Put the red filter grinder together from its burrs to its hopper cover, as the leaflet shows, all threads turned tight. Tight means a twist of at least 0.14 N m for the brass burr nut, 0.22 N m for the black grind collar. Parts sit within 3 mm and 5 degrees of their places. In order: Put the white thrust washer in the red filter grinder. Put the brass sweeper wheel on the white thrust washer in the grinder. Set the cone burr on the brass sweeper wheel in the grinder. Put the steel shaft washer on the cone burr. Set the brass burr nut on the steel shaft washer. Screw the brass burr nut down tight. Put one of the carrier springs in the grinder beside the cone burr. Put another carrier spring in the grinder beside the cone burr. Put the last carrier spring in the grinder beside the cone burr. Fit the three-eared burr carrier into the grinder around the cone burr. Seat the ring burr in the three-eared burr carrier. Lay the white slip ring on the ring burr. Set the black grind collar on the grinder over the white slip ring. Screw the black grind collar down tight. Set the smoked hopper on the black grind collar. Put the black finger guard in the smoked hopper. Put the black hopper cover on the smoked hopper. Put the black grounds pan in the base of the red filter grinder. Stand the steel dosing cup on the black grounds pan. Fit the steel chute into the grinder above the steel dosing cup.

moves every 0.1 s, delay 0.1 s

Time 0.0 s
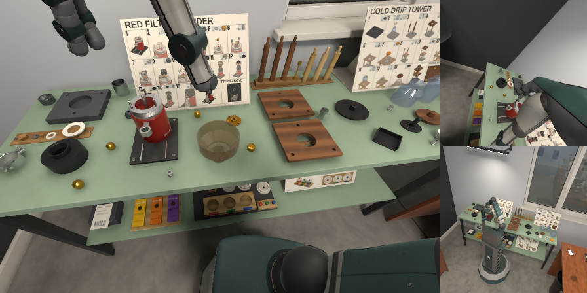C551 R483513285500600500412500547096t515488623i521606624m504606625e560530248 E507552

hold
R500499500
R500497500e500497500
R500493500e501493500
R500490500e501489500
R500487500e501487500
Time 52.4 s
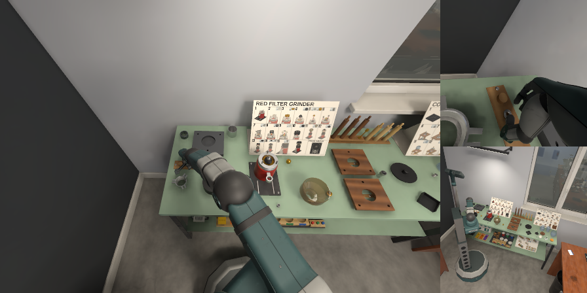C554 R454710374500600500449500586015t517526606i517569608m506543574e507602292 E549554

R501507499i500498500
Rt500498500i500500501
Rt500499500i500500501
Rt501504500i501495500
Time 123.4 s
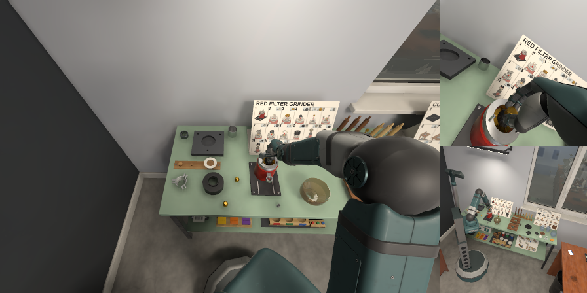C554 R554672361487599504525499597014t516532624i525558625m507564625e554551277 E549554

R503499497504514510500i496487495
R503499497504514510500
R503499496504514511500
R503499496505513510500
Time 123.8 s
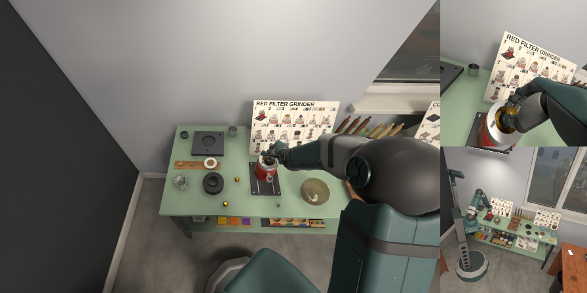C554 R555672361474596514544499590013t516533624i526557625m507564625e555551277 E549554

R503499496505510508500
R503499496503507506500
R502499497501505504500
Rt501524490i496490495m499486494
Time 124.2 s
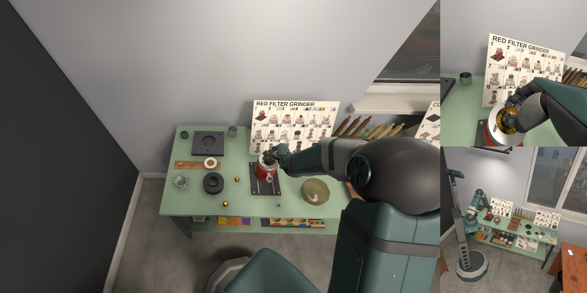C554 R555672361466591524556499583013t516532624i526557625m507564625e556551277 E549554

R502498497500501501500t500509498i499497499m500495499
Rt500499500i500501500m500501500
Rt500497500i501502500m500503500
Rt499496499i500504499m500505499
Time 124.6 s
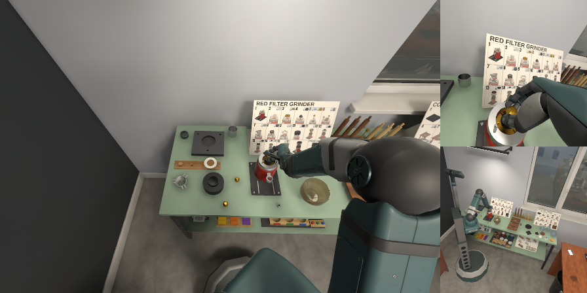C554 R555672361465590525558500582016t517531624i526559626m507565625e556551277 E549554

Rt499493500i499510499m500508500
R499500500t499493500i499510499m500505500
R499500500t499496501i497509500m499500501
Rt499499500i498502500
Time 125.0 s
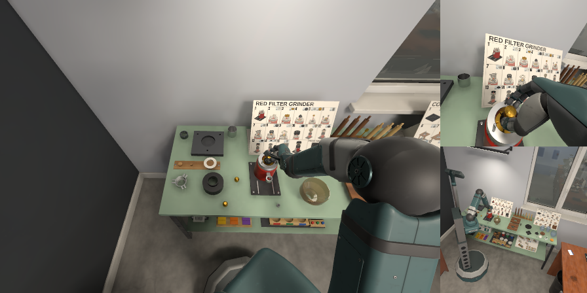C554 R555672361464590525558500581031t516524624i526569625m507572625e555551277 E549554

Ri499498500
Rt500501500i500497500
hold
hold
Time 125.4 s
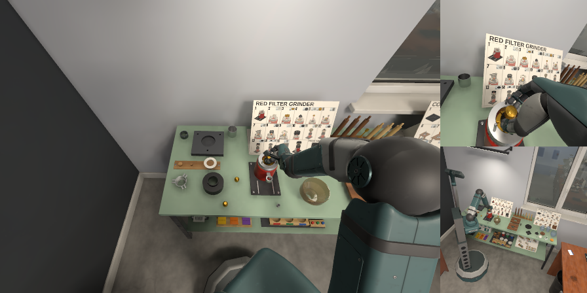C554 R555672361464590525558500581032t515523624i524570625m506570626e555551277 E549554

R500499500499492493500
R499499501498484485500
R497499501497476479500
R496499501497471474500
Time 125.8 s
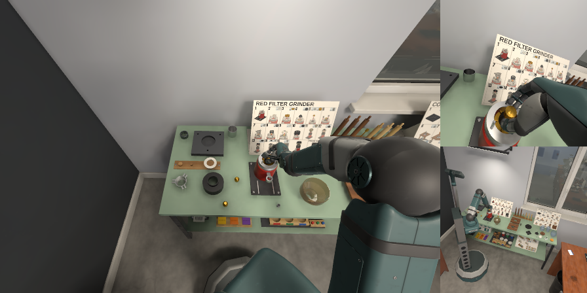C554 R555672361475595518544494590031t515524624i524570625m506570626e555551277 E549554

R496499501497468472500
R495500500497467472500
R495500499497467472500
R496500499498469474500
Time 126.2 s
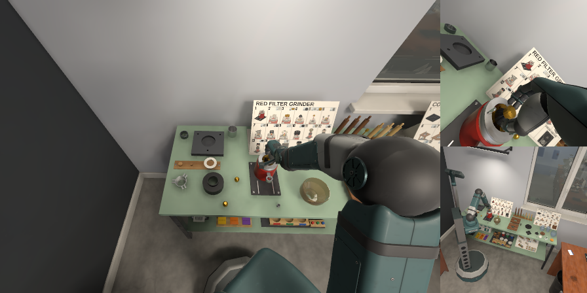C554 R554672361510599510493491599031t515524624i524570625m506570626e553550277 E549554

R497500500498476480500
R498501499499483486500t500504500i500496500m500494499
R498501499499490492500
Rt500504500i500496500m500495500
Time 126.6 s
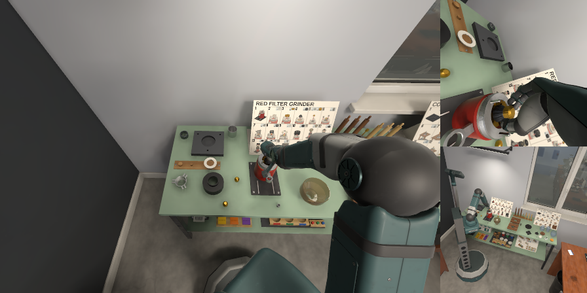C554 R554672361532593515460499591027t515525624i524568625m506567625e551550277 E549554

Rt500504500i500496500m500501500
Rt500504500i500496500
Rt500504500i500496500
Rt500501500i499500500m500499500
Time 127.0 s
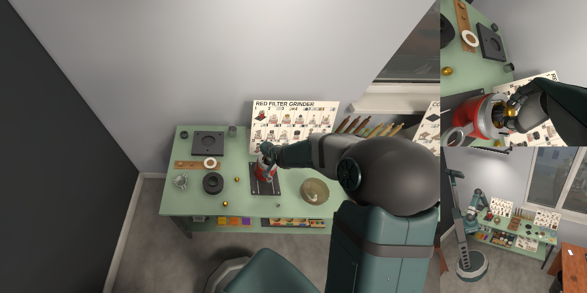C554 R554672361533593515458500591022t515529624i524564625m506567625e551550277 E549554

Rt501511497i499495498m500493498
Rt502522492i498489496m500488496
Rt503531486i498484494m499484493
Rt503529487
Rt502530487i497484495m499484493
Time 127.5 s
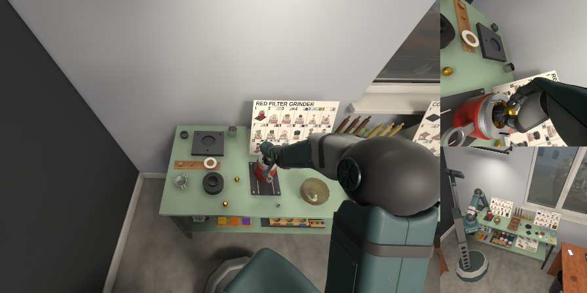C554 R554672361533593515459500591016t517533623i524562625m506565625e551550277 E549554

Rt502530487i497486495m500482492
Rt501529487
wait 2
R502499502500503502500
R502498502499507505500
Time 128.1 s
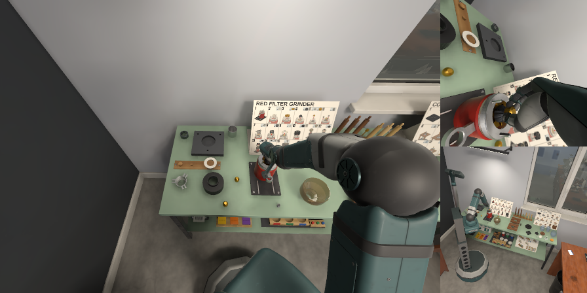C554 R554672361533593514459501591013t518534623i524559624m506565625e551550277 E549554

R503498502497510508500
R503498503497512510500
R504498502498514510500
R504498502498514510500t499529486
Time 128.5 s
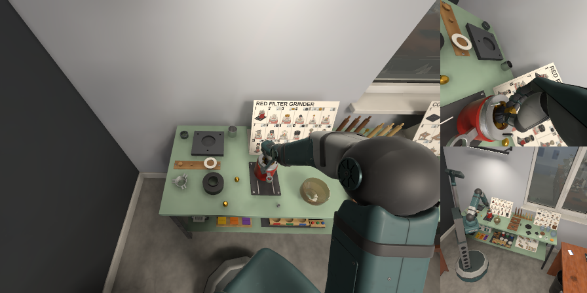C554 R554672361524597507471500596013t518534623i524559624m506565625e552550277 E549554

R504498502498515511500
R504498501499515511500
R504498501500515510500
R505498501500515510500
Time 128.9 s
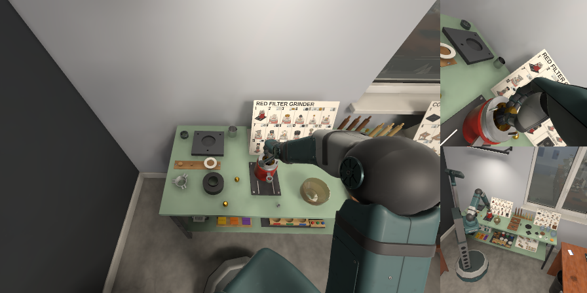C554 R554672361509600501492500600012t517534623i524558624m506565625e553551277 E549554

R505498500500515510500i498490496
R505498500501515510500
R505498500502515511500
R505498500502515511500m499480491
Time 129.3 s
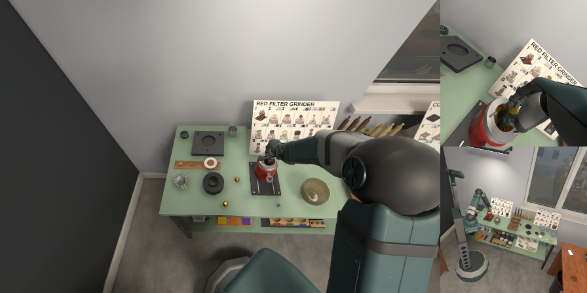C554 R554672361495600501513500599012t515534623i524557624m506566625e554551277 E549554

R506499499502515511500
R506499499503515511500
R506499498504515511500
R506499498504515511500
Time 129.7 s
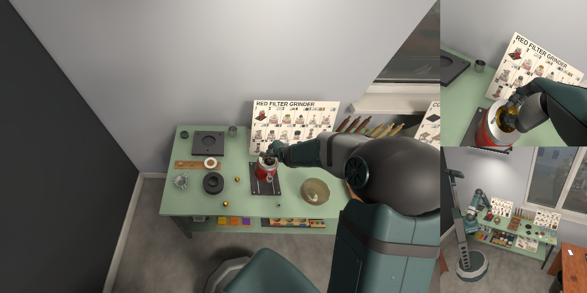C554 R554672361480598508534500594012t513534623i525557624m507566625e555550277 E549554

R506499498505514511500
R506499497505513510500t506529487i497492497
R506499497505511508500
R505500497504508506500
